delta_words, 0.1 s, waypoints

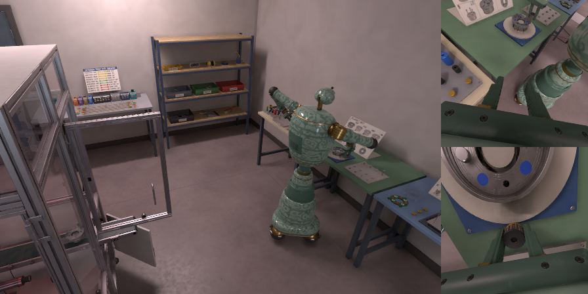R 1196 1299 2135, -1 100 0, 93 1 37, 33. L 765 1119 2535, 61 65 -45, -59 0 -81, 40. Base. Camera 2198, 0 49 87, 100 0 0

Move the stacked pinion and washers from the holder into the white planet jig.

R left 3 up 1 away 16 ccw 1 close 10 L up 1 near 1 tipnear 1 tipright 1 B500500500
